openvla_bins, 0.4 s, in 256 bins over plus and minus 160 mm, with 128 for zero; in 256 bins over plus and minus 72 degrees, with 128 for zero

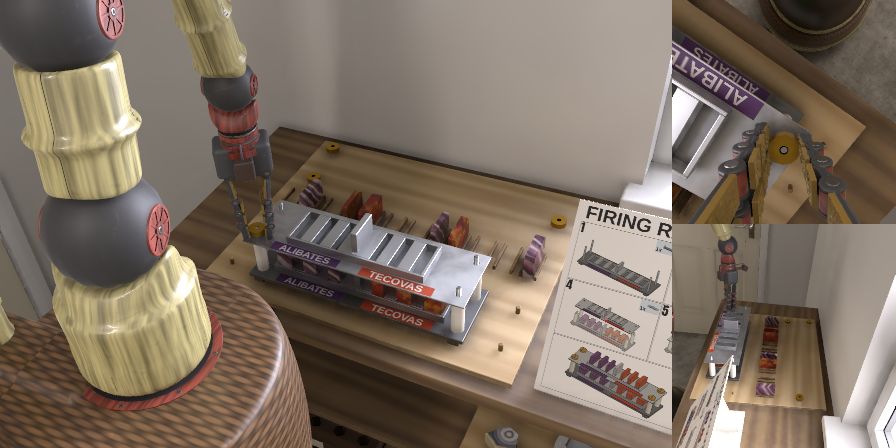R -140 2 1319, 8 77 63, -98 16 -7, 26. Base. Camera 956, -8 -77 -63

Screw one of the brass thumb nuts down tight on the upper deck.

128 128 128 129 132 131 71 128 128 128
